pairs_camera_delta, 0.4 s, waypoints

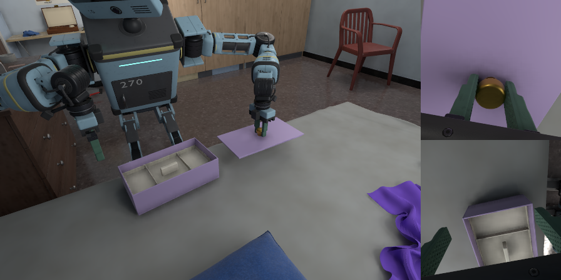R -350 21 742, 5 84 55, -54 -44 72, 110. L 221 -36 1071, 5 84 54, 53 44 -73, 33. Base. Camera 1220, -6 -84 -55

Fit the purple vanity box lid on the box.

R: position x=+0 y=+0 z=+0 | L: position x=-60 y=-29 z=-51 rotation rx=+0.1 ry=-0.7 rz=+0.1 grip=-32 | base forward=+0 left=+0 turn_left=+0.0
